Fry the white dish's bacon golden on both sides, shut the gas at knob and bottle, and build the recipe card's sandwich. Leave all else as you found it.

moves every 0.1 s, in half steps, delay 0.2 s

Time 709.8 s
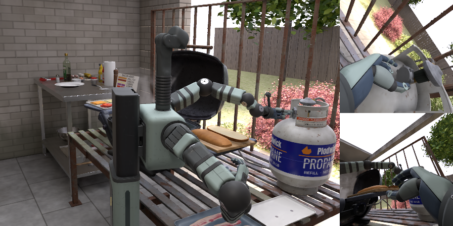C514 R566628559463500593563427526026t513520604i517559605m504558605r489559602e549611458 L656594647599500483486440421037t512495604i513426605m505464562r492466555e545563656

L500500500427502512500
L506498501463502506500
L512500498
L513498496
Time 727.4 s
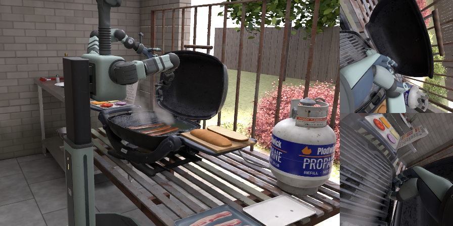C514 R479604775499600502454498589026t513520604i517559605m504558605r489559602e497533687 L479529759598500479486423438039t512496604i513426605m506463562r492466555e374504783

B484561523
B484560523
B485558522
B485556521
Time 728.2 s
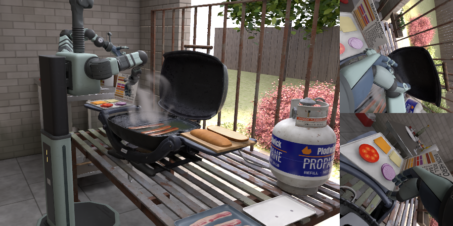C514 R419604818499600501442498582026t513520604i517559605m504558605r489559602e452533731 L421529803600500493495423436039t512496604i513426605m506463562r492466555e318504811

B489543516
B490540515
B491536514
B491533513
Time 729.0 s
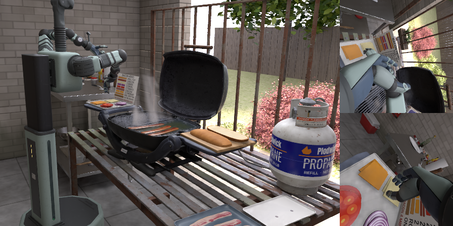C514 R381604839499600501436498577026t513520604i517559605m504558605r489559602e420533756 L385529824600500501500423436039t512496604i513426605m506463562r492466555e280504824

B496514505
B498510504
hold
B500501501
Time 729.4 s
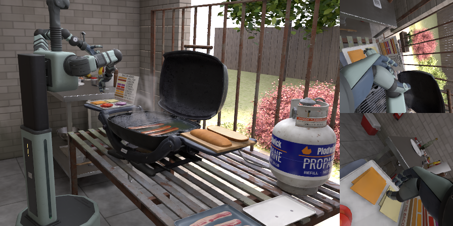C514 R375604843499600501435498576026t513520604i517559605m504558605r489559602e414533761 L379529827600500502501423436039t512496604i513426605m506463562r492466555e272504826

hold
hold
hold
hold
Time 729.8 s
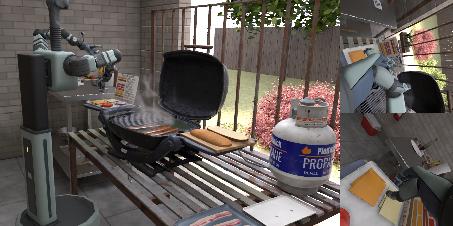C514 R375604843499600502435498576026t513520604i517559605m504558605r489559602e413533761 L380530827600500502501423436039t512496604i513426605m506463562r492466555e272504826

Rt500499500i500501500
Rt500490502i501512500m500507501r500502500
Rt499472499i501531496m499522499r500514500
Rt500459492i500543489m499538494r500531497
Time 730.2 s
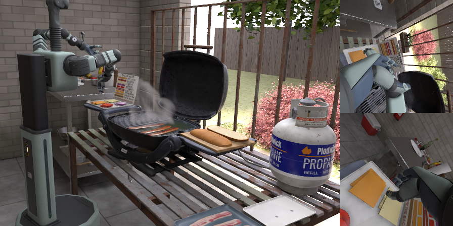C514 R375604843499600501435498576029t512518605i517561606m504559605r489559602e413533762 L379530827600500502501423436039t512496604i513426605m506463562r492466555e272504826

Rt500459484i500538485m500542487r500539491
Rt500472485i500525487r500536487
Rt500486490i500511492m501516491r500523489
Rm500508495r500513492
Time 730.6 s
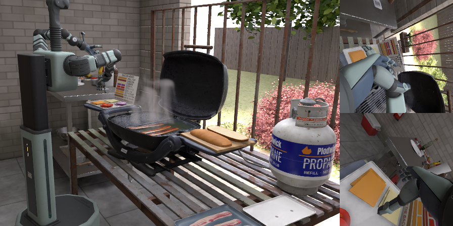C514 R375604843499600501435498576080t512476595i518606593m503602596r489597596e413533762 L379530827600500502501423436039t512496604i513426605m506463562r492466555e272504826

Rt501497497r500507496
R499504494t501503502i500496503m500497502r500497503
R494520487502496502500t500507505i500493506m500492506r500492507
R488538480505494505500t500511508i500490508m500489508r500488509
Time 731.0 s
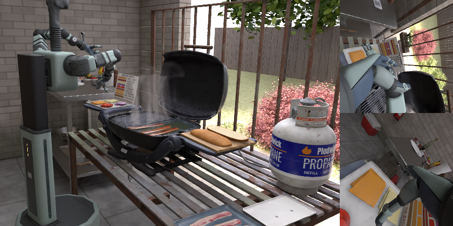C514 R375604843499600502435498576080t513469590i518609590m503609592r489610589e413533762 L379530827600500502501423436039t512496604i513426605m506463562r492466555e272504826

R484556474507492507500t500510507i500489508m500490508r500494504
R484560474507492505500t500507505i500495504m500496504r500494503
R487552482505494503500t500504503i500495504m500496503r500496502
R492540489502496502500t500503502i500498501m500498501
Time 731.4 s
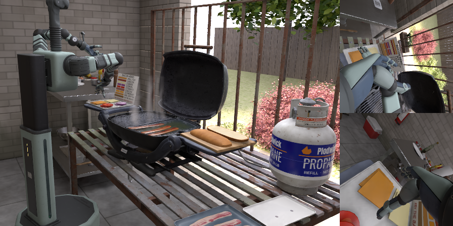C514 R371617838495600506430492571080t513481599i518598599m503598601r489599597e417540760 L379530827600500502501423436039t512496604i513426605m506463562r492466555e272504826

R497530494t500507502i500489504m500493502
R499520496t500496497i500498500m500499500
R500508498t500498499
Rt500502501i500501500m499500500
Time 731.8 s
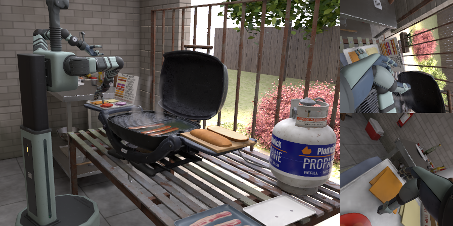C514 R371623837494600506429492570080t513484600i518592602m503594602r489596598e416545761 L379530827600500502501423436039t512496604i513426605m506463562r492466555e272504826

Rt500521505i500489503m500494501
Rt500499500i500501500m500501500
Rt500496499
Rt500490497
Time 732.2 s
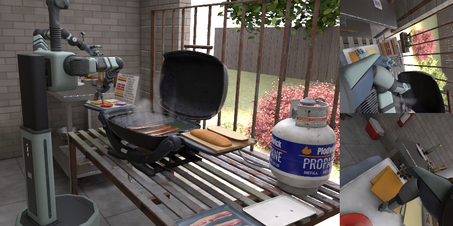C514 R370623838494600506429492570080t513494603i518587603m503591603r489596598e416545761 L379530827600500502501423436039t512496604i513426605m506463562r492466555e272504826

R502498498
hold
hold
hold
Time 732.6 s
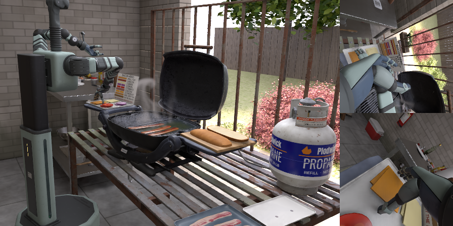C514 R371623838494600506429492570080t513484600i518595601m503596602r489596598e416545761 L379530827600500502501423436039t512496604i513426605m506463562r492466555e272504826

R501500496
R501502496
hold
R500502498
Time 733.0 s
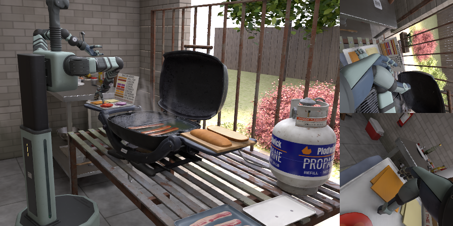C514 R371623838494600506429492570080t513484600i518595601m503596602r489596598e416545761 L379530827600500502501423436039t512496604i513426605m506463562r492466555e272504826

R500504498
R500504498
R499502496
R499502496
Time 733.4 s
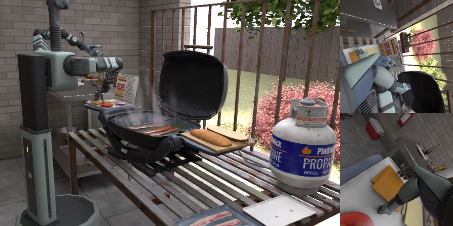C514 R371624838494600506430491570080t513484600i518595601m503596602r489596598e416546761 L379530827600500502501423436039t512496604i513426605m506463562r492466555e272504826

R499504496
R499498496
hold
R502498498
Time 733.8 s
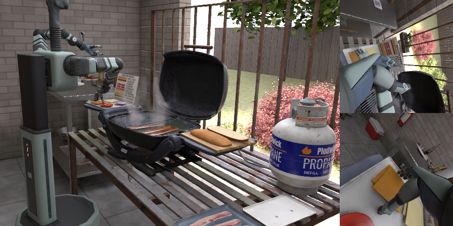C514 R371624838494600506429492570080t512483600i518595601m503596602r489596598e416546761 L379530827600500502501423436039t512496604i513426605m506463562r492466555e272504826

hold
hold
hold
hold
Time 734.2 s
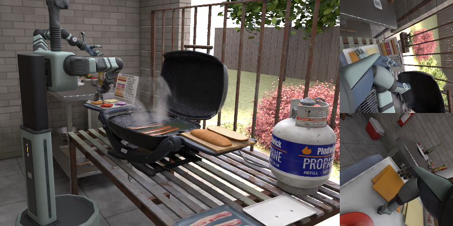C514 R371624838494600506429492570080t513483600i518595601m503596602r489596598e416546761 L379530827600500502501423436039t512496604i513426605m506463562r492466555e272504826

hold
hold
R498496500497502496500
R496494503493504495500
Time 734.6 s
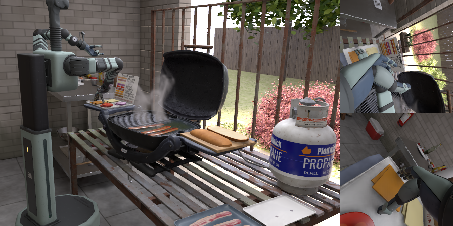C514 R371624838494600506429492570080t513483600i518595601m503596602r489596598e416546761 L379530827600500502501423436039t512496604i513426605m506463562r492466555e272504826

R496494501495502495500
R498496498
R500498498500500500500
hold
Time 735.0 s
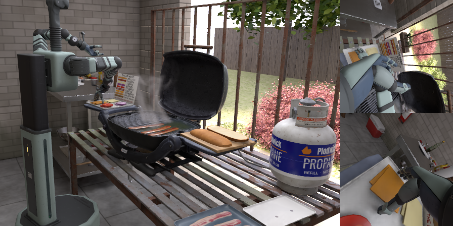C514 R370624838498600503430496572080t513483600i518595601m503596602r489596598e413544762 L379530827600500502501423436039t512496604i513426605m506463562r492466555e272504826

R501498496
hold
Rt500502501i500498501m500498501r500499501
Rt500505503i500495503m500494503r500496503
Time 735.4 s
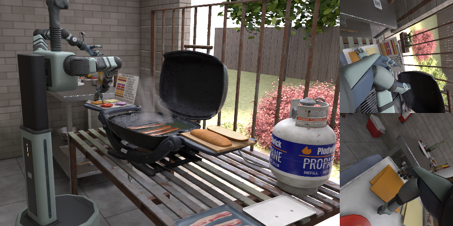C514 R370624838497600503431496572080t513483600i518595601m503596602r489596598e414545762 L379530827600500502501423436039t512496604i513426605m506463562r492466555e272504826

Rt500508504i500492504m500491503r500492504
Rt500511503i500489503m500489502r500490503
Rt500503501i500498501m500500501
Rt500505501i500499500m500501500
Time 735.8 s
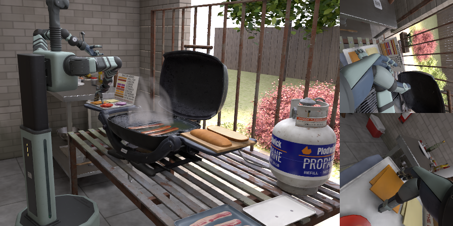C514 R370623838497600503431496572080t513490603i518588605m503589605r489589602e414545762 L379530827600500502501423436039t512496604i513426605m506463562r492466555e272504826

Rt500506502i500498501
Rt500507502m500499500
R501500496t500513503i500491502m500493501
R503498493r500498500
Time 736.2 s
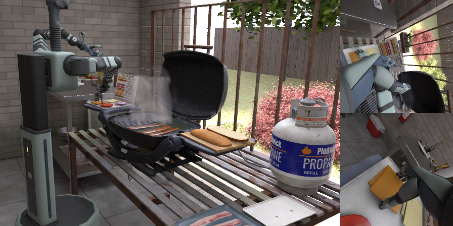C514 R370623838497600503431496572080t513492604i518588605m503589605r489586602e414545762 L379530827600500502501423436039t512496604i513426605m506463562r492466555e272504826

hold
R503498495t500510502
R503498493t500503500i500499500r500499500
Rt500502500m500498500r500499500
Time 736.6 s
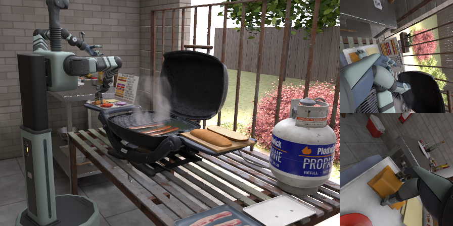C514 R371623838497600503431496572069t513500606i518580606m503585606r489585602e414544762 L379530827600500502501423436039t512496604i513426605m506463562r492466555e272504826

Rt500502500i499500500
R500498498t500503500i500498500m500498500r500499500
Rt500505500i500497500m500497500r500498500
hold
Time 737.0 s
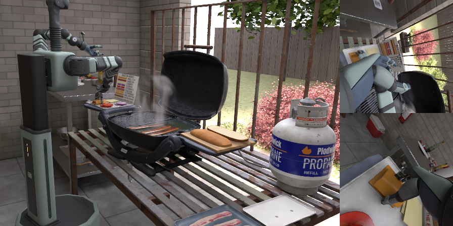C514 R371623837497600503431496572069t513501606i517581606m503584605r489584602e415544762 L379530827600500502501423436039t512496604i513426605m506463562r492466555e272504826

Rt500505500i500497500m500497500
Rt500503500r500499500
Rm500498500r500499500
Ri500498500m500498500
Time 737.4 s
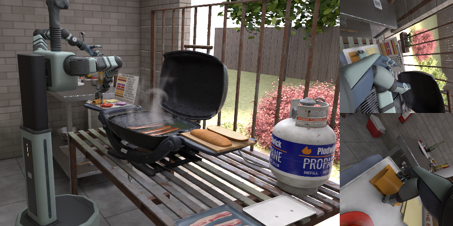C514 R371623837497600503431496572062t513505606i518578606m503581605r489582602e415544762 L379530827600500502501423436039t512496604i513426605m506463562r492466555e272504826

Rr500499500
Ri500498500r500499500
Rt500502500m500499500
Rr500499500
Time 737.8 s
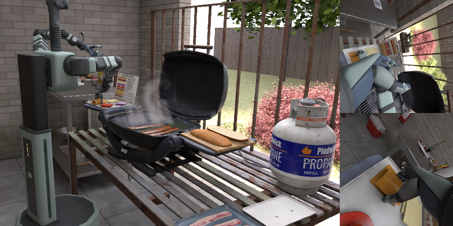C514 R371623837497600503431496572060t513505606i518577606m503579605r489581602e415544762 L379530827600500502501423436039t512496604i513426605m506463562r492466555e272504826

Ri500498500m500499500r500499500
Rt500503500m500498500
Rr500499500
Rr500498500
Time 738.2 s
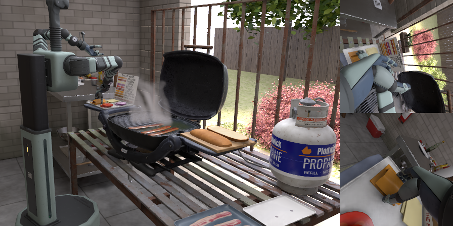C514 R371623837497600503431496572058t513506606i518575606m503578605r490580602e415544762 L379530827600500502501423436039t512496604i513426605m506463562r492466555e272504826

R501496496502500502500i500498500
R501494496m500499500
R502492498t500499499i500499500r500499500
R500490498
